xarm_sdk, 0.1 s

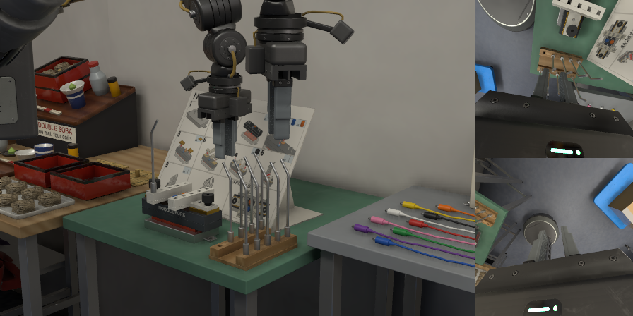R 440 -401 351, -1 0 -100, -17 -99 0, 28. L 504 26 216, 0 0 -100, 87 50 0, 20. Base. Camera 65 -1295 549, 32 92 -24, 94 -33 0
right.set_servo_cartesian([440.3, -401.4, 350.8, -180.0, 0.3, -9.9])
right.set_gripper_position(215)
left.set_servo_cartesian([504.0, 25.9, 216.4, 180.0, -0.2, 119.9])
left.set_gripper_position(156)
base.move(0.0, 0.0, 0.0)

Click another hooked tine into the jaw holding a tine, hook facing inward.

right.set_servo_cartesian([440.3, -401.5, 350.7, -179.9, 0.3, -9.9])
left.set_servo_cartesian([504.1, 25.8, 211.0, 179.9, -0.1, 119.9])
